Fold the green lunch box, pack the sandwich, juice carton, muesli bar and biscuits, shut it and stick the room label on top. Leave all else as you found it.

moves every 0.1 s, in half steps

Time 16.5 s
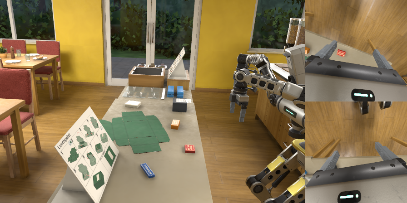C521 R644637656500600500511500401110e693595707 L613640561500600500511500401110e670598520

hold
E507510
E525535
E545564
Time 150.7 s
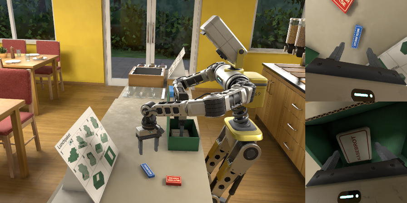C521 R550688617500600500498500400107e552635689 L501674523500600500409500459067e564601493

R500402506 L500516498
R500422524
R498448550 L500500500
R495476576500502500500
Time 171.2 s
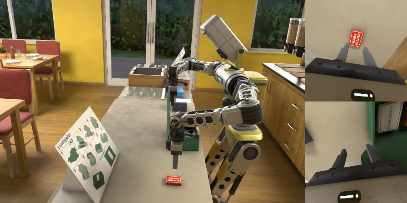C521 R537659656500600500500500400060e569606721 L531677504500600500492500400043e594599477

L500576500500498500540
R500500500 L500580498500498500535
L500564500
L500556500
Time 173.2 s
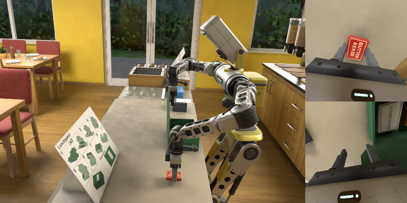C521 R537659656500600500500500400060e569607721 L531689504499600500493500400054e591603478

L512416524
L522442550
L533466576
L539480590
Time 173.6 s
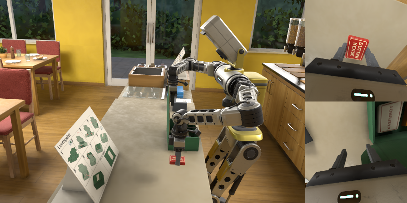C521 R537659656500600500500500400060e569607721 L536675514499600500493500400054e594601477

L539488596500498498500e470488510
L535490598e452484516
L529490600e440486523
L521494604502498500500
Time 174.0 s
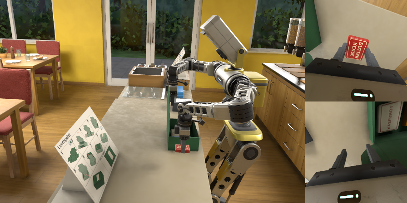C521 R537659656500600500500500400060e569606721 L543673536500600499494499400054e584598480

L513494604
L509494604
L509494606
L507494606e411490581
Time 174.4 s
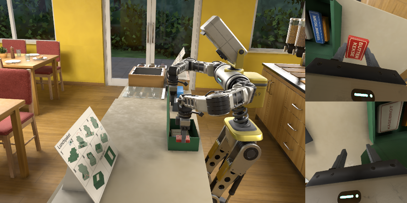C521 R537659656500600500500500400060e569607721 L546671559500600499495499400054e565597493

L507496606502498500500e419492585
L507496606e427496593
L507496606
L507494606
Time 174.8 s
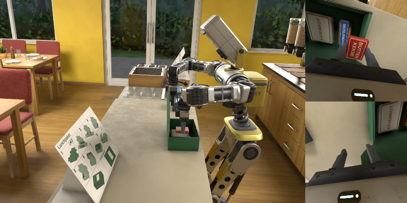C521 R537659656500600500500500400060e569606721 L547671582500600500496500400054e548596513

L507494606500498500500
L507494604
L507496604e475500604
L507506596502500500500
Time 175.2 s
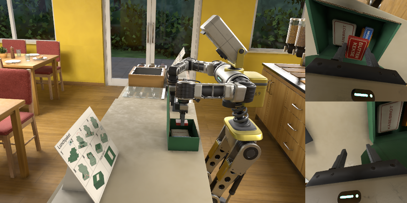C521 R537659656500600500500500400060e569606721 L549670603500600499497499400054e540597537

L505514580
L504512546
hold
hold
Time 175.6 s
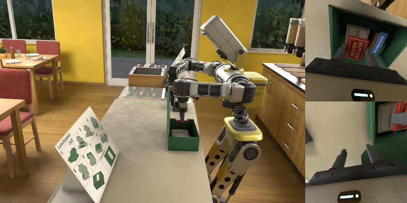C521 R537659656500600500500500400060e569607721 L550672617500600500497500400054e539599548

hold
hold
L500500500500498500500
L498518500
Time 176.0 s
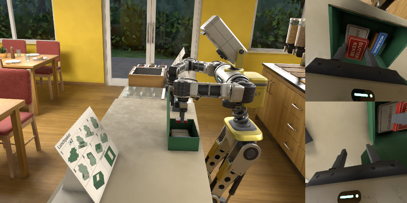C521 R537659656500600500500500400060e569607721 L550672617500600500498500400054e539599548

L498550500
L500568500
L500566500
L500554500
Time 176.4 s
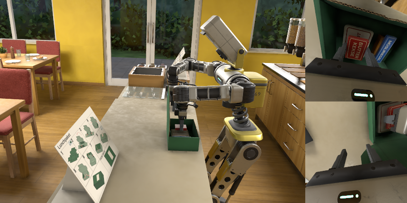C521 R537659656500600500500500400060e569607721 L550686617500600500498500400054e539607549

L500540498e502520506
L500526498e500506502
Re500496500
hold
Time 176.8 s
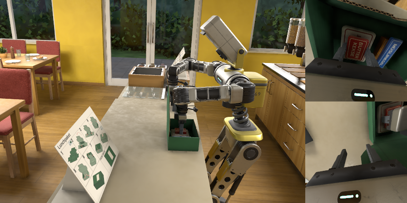C521 R537659656500600500500500400060e569606721 L550690617500600500498500400054e539609550

hold
hold
L500500502500500500512
hold
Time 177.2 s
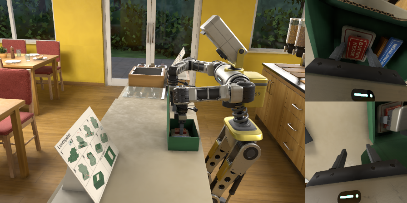C521 R537659656500600500500500400060e569606721 L550690617500600500498500400066e539609550

hold
hold
L500478498
L500436494
L500420476
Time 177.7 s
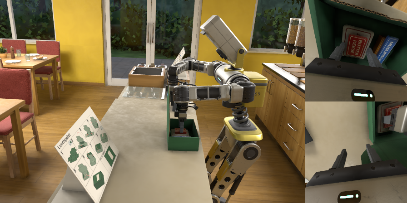C521 R537659656500600500500500400060e569606721 L550684616500600500498500400066e539606549

L500440446
L499464418
L499478402
L501484396500498500500
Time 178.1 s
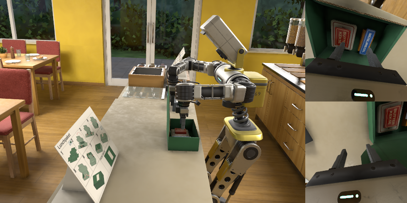C521 R537659656500600500500500400060e569606721 L550674600500600500498500400066e541599531

L501486394e539480392
L499488392e549476396
L499488392e561484395
L499486392498498498500e571488401
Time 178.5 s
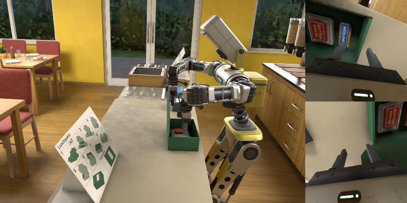C521 R537659656500600500500500400060e569606721 L549671577499600501499501400066e552595507

L499488394
L495482400
L487478412
L467466438498498500500
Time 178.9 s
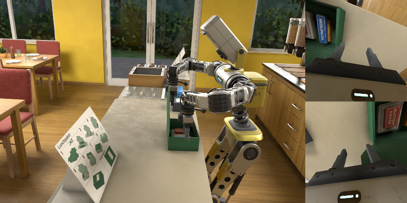C521 R537659656500600500500500400060e569606721 L548667555500600501500501400066e570594488

L438450471
L440454493
L470478500
hold
